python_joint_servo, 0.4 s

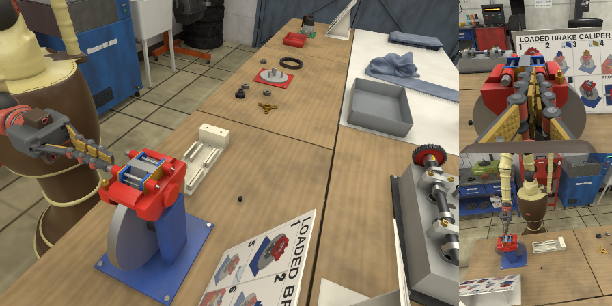R joints 15 2 65 96 -40 -71 11, 662 2 266, 92 38 -10, 38 -92 0, 0. Torso joints 255. Base. Camera 1060 -91 605, -51 56 -65, 69 72 7
arm.servo_j([0.264, 0.034, 1.139, 1.673, -0.697, -1.236, 0.193])
arm.gripper.move(0.000)
torso.move(0.255)
base.move(0.000, 0.000, 0.000)

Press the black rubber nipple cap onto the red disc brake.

arm.servo_j([0.342, -0.136, 1.143, 1.880, -0.747, -1.217, 0.151])
arm.gripper.move(0.027)
